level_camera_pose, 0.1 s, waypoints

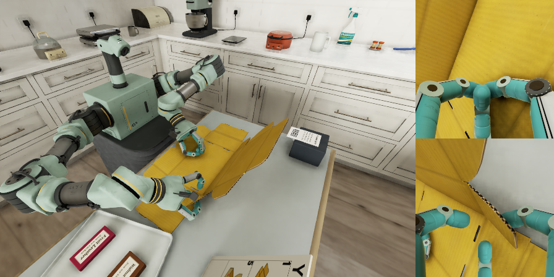R -37 502 330, 59 70 40, -51 71 -49, 41, tips 0 -28 133, 25 15 133, -24 14 133. L -28 531 534, 57 59 -57, -82 38 -43, 0, tips 0 5 131, 5 -7 133, 8 1 121. Base. Camera 555, 0 64 76, 100 1 0
R491626332559570540449571451041t500500500i500500500m500500500 L493633383557559443418538457000t500500500i500500500m500500500 B500500500

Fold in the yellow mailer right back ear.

R489619346558567547446574461040i499500500 L494636383559559445419540457000t500502500i495504496m491496510 B499500500
